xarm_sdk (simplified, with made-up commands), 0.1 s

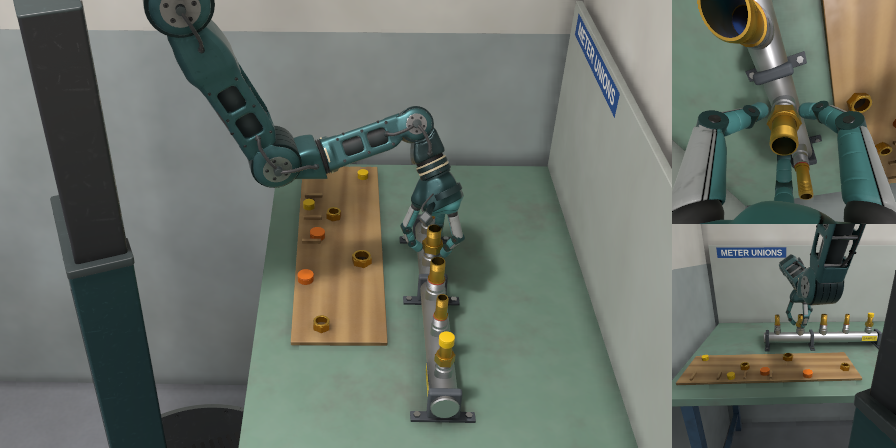R 498 -122 930, 0 0 -100, -34 94 0, 42, tips 0 -30 153, 25 14 153, -25 14 153. Base. Camera -158 -1288 1960, 29 75 -60, 93 -36 0
arm.set_servo_cartesian([498.4, -122.3, 929.9, 179.8, -0.1, -160.0])
arm.set_gripper_position(242)
arm.move_thumb(0.0, -30.2, 152.6)
arm.move_index(25.0, 14.4, 152.6)
arm.move_middle(-25.0, 14.5, 152.6)
base.move(0.0, 0.0, 0.0)

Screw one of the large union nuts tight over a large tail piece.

arm.set_servo_cartesian([498.2, -122.0, 929.7, 179.8, -0.1, -131.3])
arm.set_gripper_position(258)
arm.move_thumb(0.0, -29.7, 152.5)
arm.move_middle(-25.5, 14.4, 152.6)
base.move(0.2, 0.0, 0.0)
